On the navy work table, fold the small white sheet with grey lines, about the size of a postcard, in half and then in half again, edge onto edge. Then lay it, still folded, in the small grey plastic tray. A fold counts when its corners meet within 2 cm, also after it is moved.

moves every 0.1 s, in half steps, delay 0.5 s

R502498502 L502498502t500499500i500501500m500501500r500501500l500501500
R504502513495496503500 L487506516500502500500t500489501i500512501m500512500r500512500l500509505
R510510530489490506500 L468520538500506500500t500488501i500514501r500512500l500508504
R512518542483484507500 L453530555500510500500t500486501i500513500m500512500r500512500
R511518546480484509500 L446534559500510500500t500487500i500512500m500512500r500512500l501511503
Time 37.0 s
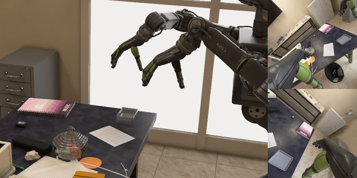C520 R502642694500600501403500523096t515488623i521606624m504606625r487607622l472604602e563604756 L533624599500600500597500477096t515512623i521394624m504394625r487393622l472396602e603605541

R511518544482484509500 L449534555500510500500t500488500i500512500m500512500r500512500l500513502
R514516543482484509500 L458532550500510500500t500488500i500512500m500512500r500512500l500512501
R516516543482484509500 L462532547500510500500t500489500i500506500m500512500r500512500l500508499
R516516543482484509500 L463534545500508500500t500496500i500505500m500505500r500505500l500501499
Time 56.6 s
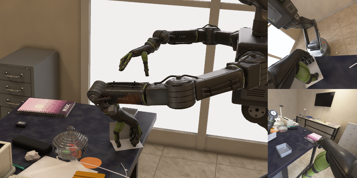C520 R511658729488584447406474480096t515488623i521606624m504606625r487607622l472604602e605630798 L504688611499600498406498467041t515481624i521425625m504425625r487425622l473423610e544624576

L494502513500462500500m499499501
L496502516500462502500
L496502516500462502500
L496502514500462500500
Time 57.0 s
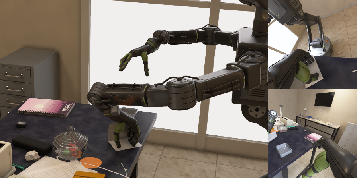C520 R511658729488584447406474480096t515488623i521606624m504606625r487607622l472604602e605630798 L503688613500600498413499451041t515481624i521426625m504426625r487425622l473423610e545625575

L494502515500462500500m500498501
L496502516500462502500
L496502516500462502500m500497501
L496502516500462500500
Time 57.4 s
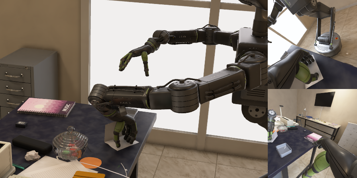C520 R511658729488584447406474480096t515488623i521606624m504606625r487607622l472604602e605630798 L502688616500600498430499429040t515481624i521426625m504426625r487425622l473423610e547626572

L495502517500462500500
L497500518500462502500
L498502516500462502500
L497502518500462500500m500497501
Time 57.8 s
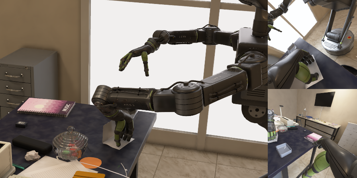C520 R511658729488584447406474480096t515488623i521606624m504606625r487607622l472604602e605630798 L500688619501600498452499412040t515481624i521426625m504426625r487425622l473423610e550626568

L497502518500464500500
L499502518500464500500
L499502518498462500500
L499502518498462500500
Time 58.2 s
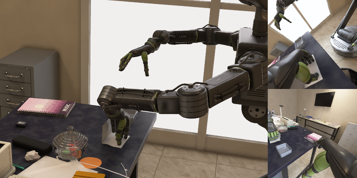C520 R511658729488584447406474480096t515488623i521606624m504606625r487607622l472604602e605630798 L499688623501600499478499402041t515481624i521426625m504425625r487425622l473423610e553627565

L499502518500462500500m500497502
L501502518500462500500
L501502520500462500500
L501502520500462500500
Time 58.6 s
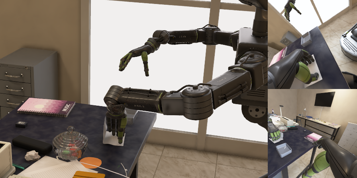C520 R511658728488584447406474480096t515488623i521606624m504606625r487607622l472604602e605630798 L498688627502600499509499400041t515481624i521425625m504425625r487425622l473423610e556626562

L503502519498462500500
L503502521498462500500m499497501
L503502521500464500500
L503502521500464500500
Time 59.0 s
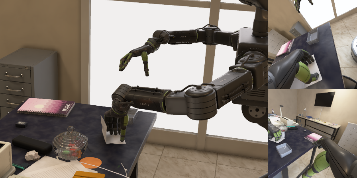C520 R511658728488584447406474480096t515488623i521606624m504606625r487607622l472604602e605630798 L498688631502600500532499405041t515481624i521425625m504426625r487425622l473423610e558625560

L505502521500462500500
L505502523498462500500
L505500523498464500500m501497501
L505500523500462500500
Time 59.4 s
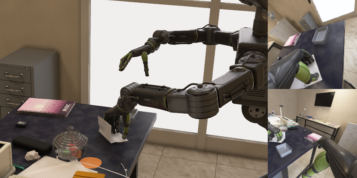C520 R511658729488584447406474480096t515488623i521606624m504606625r487607622l472604602e605630798 L498688635502600500557499418041t515481624i521425625m504425626r487425622l473423610e558624559

L507502523500462500500
L507502523500462500500m500498500
L507502521500462500500
L507502523500464500500
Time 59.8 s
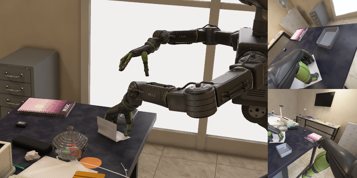C520 R511658729488584447406474480096t515488623i521606624m504606625r487607622l472604602e605630798 L498688639502600501577499436041t515481624i521425625m503425626r487425622l473423610e556624561

L509500524500472500500
L509500524498480500500m500500501
L510500528
L510500530500496498500m500501500
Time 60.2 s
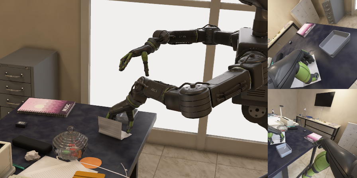C520 R511658729488584447406474480096t515488623i521606624m504606625r487607622l472604602e605630798 L499688644502600502592499460042t515481624i521425625m504424625r487425622l473423610e553627565

L508502528
L507502521500500500500
L506500515
L505500509
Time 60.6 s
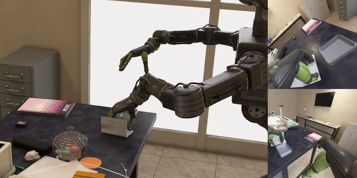C520 R511658729488584447406474480096t515488623i521606624m504606625r487607622l472604602e605630798 L500688649501600501597499475042t515481624i521425625m504424626r487425622l473423610e549628570

L503500505
hold
hold
L501500504500494500500m501499501
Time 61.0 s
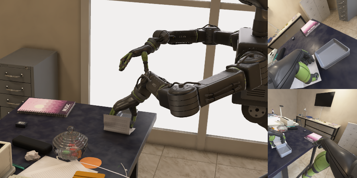C520 R511658729488584447406474480096t515488623i521606624m504606625r487607622l472604602e605630798 L501688654501600502597499476041t515481624i521425625m504425625r487425622l473423610e546630574

L503500509500488500500
L502500510500486500500
L503500509500486500500m500499501
L503496507500490498500
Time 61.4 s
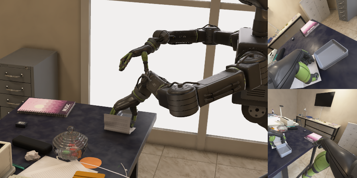C520 R511658729488584447406474480096t515488623i521606624m504606625r487607622l472604602e605630798 L501688654501600502597499476041t515481624i521425625m504425625r487425622l473423610e546630574

L502490500
L500478498500502500500
L499464494500506502500m500501499
L497444491500506500500
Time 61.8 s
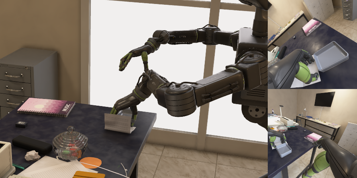C520 R511658729488584447406474480096t515488623i521606624m504606625r487607622l472604602e605630798 L501688656501600502599499485041t515481624i521425625m505425625r487425622l473423610e544631577

L498436488500506500500
L499454492
L501482496500502500500
hold
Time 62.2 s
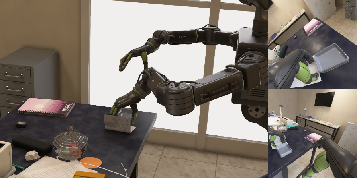C520 R511658729488584447406474480096t515488623i521606624m504606625r487607622l472604602e605630798 L501684656501600502599499485041t515481624i521425625m504424626r487425622l473423610e544629577

hold
hold
hold
hold
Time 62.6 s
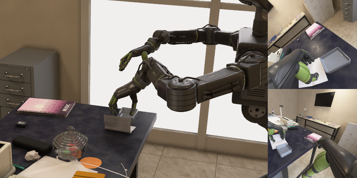C520 R511658729488584447406474480096t515488623i521606624m504606625r487607622l472604602e605630798 L501675655501600502598499482041t515481624i521425625m505425625r487425622l473423610e545625575

hold
L495472483500506502500t500512500i500488500m499488500r500488500l500488500
L487446466500510502500t500515500i500485500m499485500r500487500l500485499e519470469
L483448441502508502500m500488500r500488499e534470453
L480472422
L479496416
L481516424r500499500
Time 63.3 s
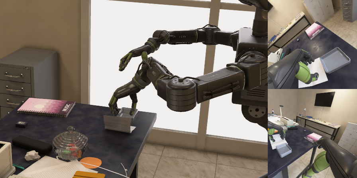C520 R511658729488584447406474480096t515488623i521606624m504606625r487607622l472604602e605630798 L501675654502600502598499481042t515481624i521425625m504425625r487425622l473422610e545625574

L486534445
L493544467
L500542490
L503534507
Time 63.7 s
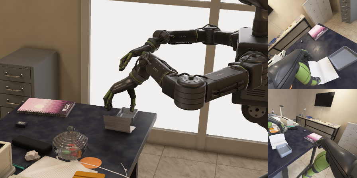C520 R511658729488584447406474480096t515488623i521606624m504606625r487607622l472604602e605630798 L496667641500600502597501477070t515496624i521411625m504411625r487411621l473408608e554621563

L505520509
hold
L502498500
hold
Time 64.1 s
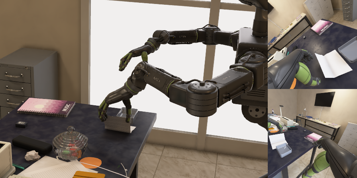C520 R511658728488584447406474480096t515488623i521606624m504606625r487607622l472604602e605630798 L494675631500600502597500477071t515496624i521411625m504411625r487410621l473408608e558623559

hold
hold
hold
L502496502
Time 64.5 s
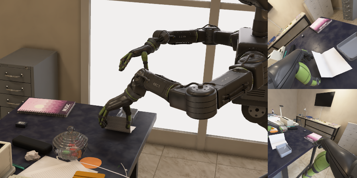C520 R511658728488584447406474480096t515488623i521606624m504606625r487607622l472604602e605630798 L494678632500600502597500477071t515496624i521411625m504411625r487410621l473408608e558624560

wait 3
L498498512498502500500
L494498523
L498498528500502500500
L506496527
L510496528e483496518
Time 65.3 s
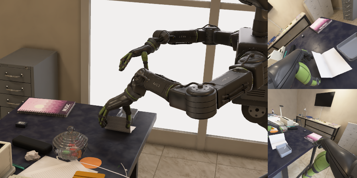C520 R511658728488584447406474480096t515488623i521606624m504606625r487607622l472604602e605630798 L494678632500600502597500477071t515496624i521411625m504411625r487410621l473408608e558624560

L510494530
L510496530
L508500528
L508504526
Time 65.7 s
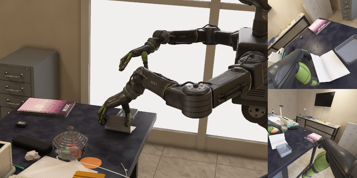C520 R510658729488584447406474480096t515488623i521606624m504606625r487607622l472604602e605630798 L493678637500600502597500476071t515496624i521411625m504411625r487410621l473408608e554625563

L507506523
L507508521
L505510517
L505506509
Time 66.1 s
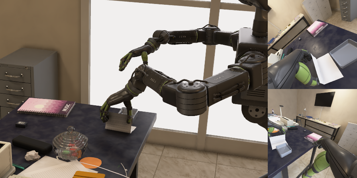C520 R511658729488584447406474480096t515488623i521606624m504606625r487607622l472604602e605630798 L495678644500600501597500476071t515496624i521411625m504411625r487410621l473408608e551625567

hold
hold
hold
L502504502
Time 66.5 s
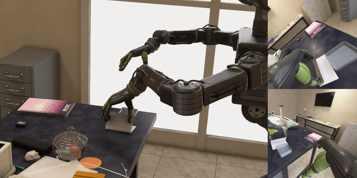C520 R511658729488584447406474480096t515488623i521606624m504606625r487607622l472604602e605630798 L496680648500600502597500476071t515496624i521411625m504411625r487410621l473408608e548626570

L503510505
L502514500
L501512496
L501512492
L501514492
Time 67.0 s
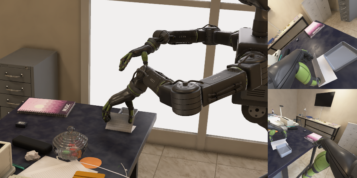C520 R511658729488584447406474480096t515488623i521606624m504606625r487607622l472604602e605630798 L496681649500600502597500476071t515496624i521411625m504411625r487410621l473408608e548627570

L500514490
L498510490
L500508490
L501506492
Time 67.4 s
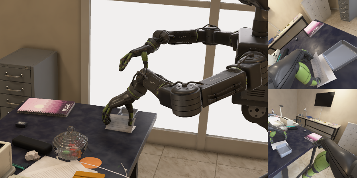C520 R511658729488584447406474480096t515488623i521606624m504606625r487607622l472604602e605630798 L496684648500600501597500476071t515496624i521411625m504411625r487410621l473408608e548628570

L501502496
hold
hold
hold
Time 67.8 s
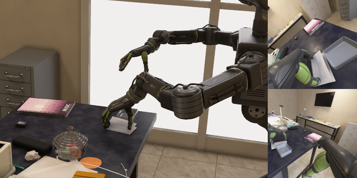C520 R511658729488584447406474480096t515488623i521606624m504606625r487607622l472604602e605630798 L496687646501600502597500476071t515496624i521411625m504411625r487410621l473408608e549629569

L502500500
L502502500
hold
L502502498
L502504498
L502504498
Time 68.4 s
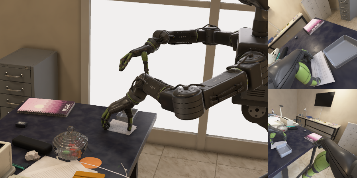C520 R511658729488584447406474480096t515488623i521606624m504606625r487607622l472604602e605630798 L496687646500600502597500476071t515496624i521411625m504411625r487410621l473408608e550630569

hold
L502504500
hold
L502504498t500499500m499499501
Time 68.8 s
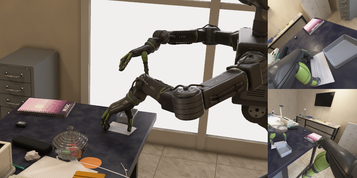C520 R511658729488584447406474480096t515488623i521606624m504606625r487607622l472604602e605630798 L496688646500600502597500476071t515496624i521411625m504411625r487410621l473408608e550630569

hold
L502502498500502502500
L504500499503504509500m500499501
L506500501503510509500
L505502505503518507500
L505504507502524502500m500500499
L505506507498526498500
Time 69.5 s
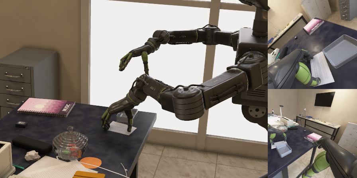C520 R511658729488584447406474480096t515488623i521606624m504606625r487607622l472604602e605630798 L496688646499600502597501475071t515496624i521411625m504411625r487410621l473408608e550630569

L503506505497520493500t500498501
L502506502497510491500
L500504500497502493500
hold
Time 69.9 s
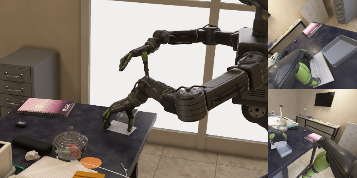C520 R511658729488584447406474480096t515488623i521606624m504606625r487607622l472604602e605630798 L496687647495600504593506464071t515496624i521411625m504410626r487410621l473408608e552630567

L501502494
L500502490t499500500m500500501
L498502484m500501501
L498502475t500501500i500501500r500504500l500503501
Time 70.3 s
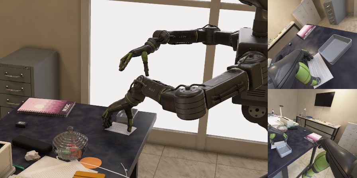C520 R511658729488584447406474480096t515488623i521606624m504606625r487607622l472604602e605630798 L496688648501600502590500456070t515496625i521411625m504410625r487410621l473408608e550629568

L496504471t500497500i500504500m500502500r500506500l500506501
L496504473t500494500i500505500
L497504477t500494500m500502500r500503500
L498504484i500502500m500503500r500503500l500502500
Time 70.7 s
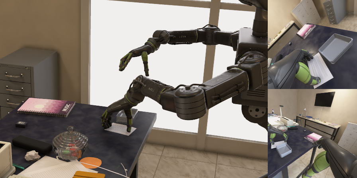C520 R511658729488584447406474480096t515488623i521606624m504606625r487607622l472604602e605630798 L496688647501600502590500456070t515495625i521411625m504410625r487410621l473408608e551629567

Li500502500r500504500l500503500
Lt499499499m500503500l500503500
L503504496l500502500
Lm500503501r500502500l500502500
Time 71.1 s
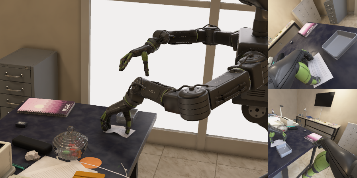C520 R511658729488584447406474480096t515488623i521606624m504606625r487607622l472604602e605630798 L495688641501600502590500456063t516492625i521415625m504412625r487416621l473414609e554628564

Lt500499500i500501500r500503500l500503500
Lm500503500
Li500502500m500503500r500502500
Ll500501500
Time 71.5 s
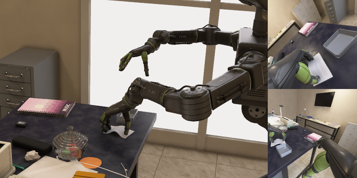C520 R511658729488584447406474480096t515488623i521606624m504606625r487607622l472604602e605630798 L494688641501600502590500456060t515491624i521417625m504414625r487420621l473418609e554628564

Lr500501500
Lr500501500l500501500
L502498500498500500500
L502498500492500497500
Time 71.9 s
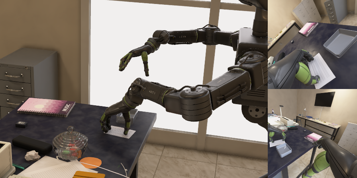C520 R511658729488584447406474480096t515488623i521606624m504606625r487607622l472604602e605630798 L494688641500600502590501456058t515490624i521418625m504416625r487422621l473420609e554628564

L502498502487496492500t500499500r500501500l500501500
L503498505489488492500i500501500m500501500
L505500505495482495500
L506500503499486496500m500501500
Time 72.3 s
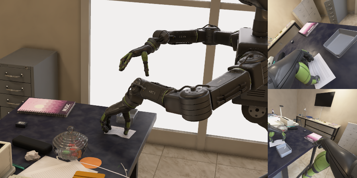C520 R511658729488584447406474480096t515488623i521606624m504606625r487607622l472604602e605630798 L494688641500600501590500456057t515490624i521419625m504417625r487423621l473421609e554628564

hold
L502502500t500499500
Lr500501500l500501500
Lt499508500m500501500r500495500l500495500
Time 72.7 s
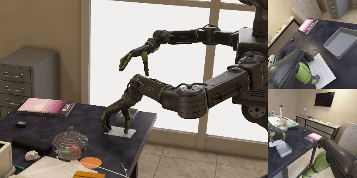C520 R511658729488584447406474480096t515488623i521606624m504606625r487607622l472604602e605630798 L495687641505600495593494464056t515489624i521419625m504418625r487424621l473422609e551628567

Lt498512500
Lt498512500
Lt498509500
hold
hold
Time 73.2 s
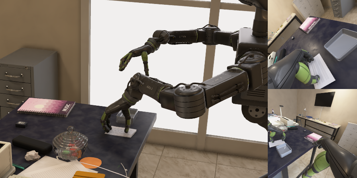C520 R511658729488584447406474480096t515488623i521606624m504606625r487607622l472604602e605630798 L495687642506600496594493465056t515490624i521420625m504419625r487424621l473422609e550628568

hold
hold
hold
hold
L502502498500500502500
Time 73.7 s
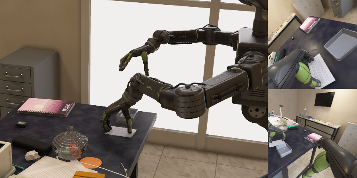C520 R511658729488584447406474480096t515488623i521606624m504606625r487607622l472604602e605630798 L495687642506600496594493465070t512505624i521420625m504419625r487419621l473417609e550628568

L505504497505500507500
L507506497511500510500
hold
L502504498504500503500
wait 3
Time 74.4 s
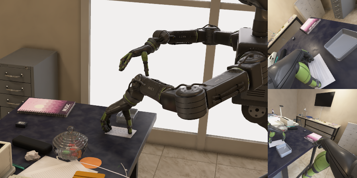C520 R511658729488584447406474480096t515488623i521606624m504606625r487607622l472604602e605630798 L495688641501600499594499465070t512505624i521420625m504419625r487419621l473417609e552629566

hold
hold
hold
hold
hold
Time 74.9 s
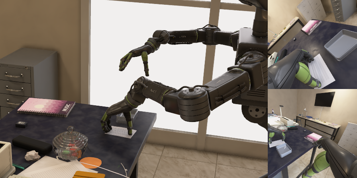C520 R511658729488584447406474480096t515488623i521606624m504606625r487607622l472604602e605630798 L495688641499600501594501465070t512505624i521420625m504420625r487419621l473417609e553629565

hold
hold
L504502499500500500500
hold
L502504500
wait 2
Lt500498500
L502504498500500500500t502486500
Lt503482501
Lt503482500
L502504500t504478499
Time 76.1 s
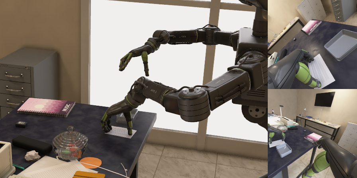C520 R511658729488584447406474480096t515488623i521606624m504606625r487607622l472604602e605630798 L495688641499600501594501465070t512505624i521421625m504420625r487419621l473417609e553629565

L502504500t505474497
Lt506472496
hold
Lt499504501
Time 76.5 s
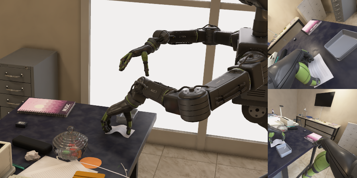C520 R511658729488584447406474480096t515488623i521606624m504606625r487607622l472604602e605630798 L495688641499600501594501466058t514493625i521420625m504420625r487419621l473417609e553629565

Lt497515503
Lt497516503
Lt498510501
Lt499507501
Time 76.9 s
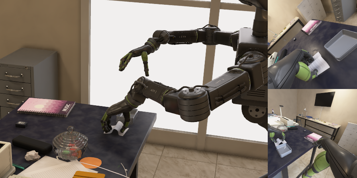C520 R511658729488584447406474480096t515488623i521606624m504606625r487607622l472604602e605630798 L495688641499600501594501466029t519464621i521420625m504420625r487419621l473417609e553629565

hold
hold
hold
hold
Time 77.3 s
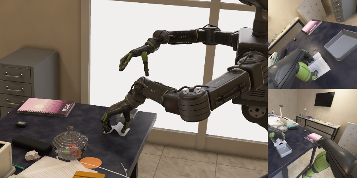C520 R511658729488584447406474480096t515488623i521606624m504606625r487607622l472604602e605630798 L495688642499600501594501466041t517476624i521420625m504420625r487419621l473417609e553629565

L502504498498500500500
hold
hold
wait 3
L502504498500500498500
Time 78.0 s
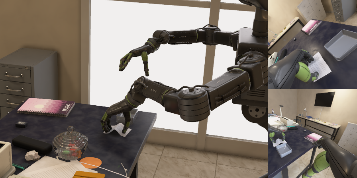C520 R511658729488584447406474480096t515488623i521606624m504606625r487607622l472604602e605630798 L495688642500600500594501466044t516479624i521420625m504420625r487419621l473417609e553629565

hold
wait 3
Li500508501m500507501r500509500l499509501
hold
Li500508500m500508501r500509500l500508500
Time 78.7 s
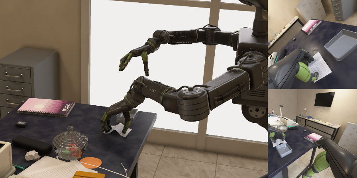C520 R511658729488584447406474480096t515488623i521606624m504606625r487607622l472604602e605630798 L495688642500600500594500465045t516480624i521420625m504420625r487419621l473417609e553629565

Li500508500m500508500r500506500l501504499
Ll501503499
Li500504500l500503499
hold
Ll500501500
hold
